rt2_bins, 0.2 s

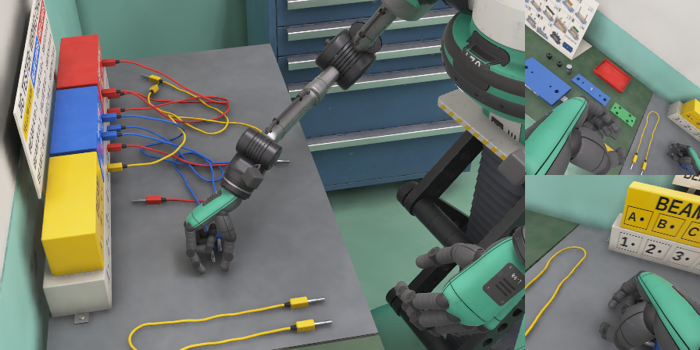R 541 -103 17, 11 43 -90, 95 -31 -3, 13, tips 15 27 124, 15 66 126, 6 43 74, -9 40 65, -21 39 59. L 422 304 318, 14 -81 -57, -81 -42 40, 25, tips 15 -26 124, 21 -67 126, 4 -67 125, -12 -68 122, -27 -69 109. Base. Camera 804 769 939, -30 -72 -62, -91 41 -3

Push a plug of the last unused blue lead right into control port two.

0 125 119 128 128 128 128 221 128 128 128 128 128 128 128 128 128 128 128 128 128 128 128 128 128 128 128 128 128 187 128 128 128 128 128 128 128 128 128 128 128 128 128 128 128 128 128 128
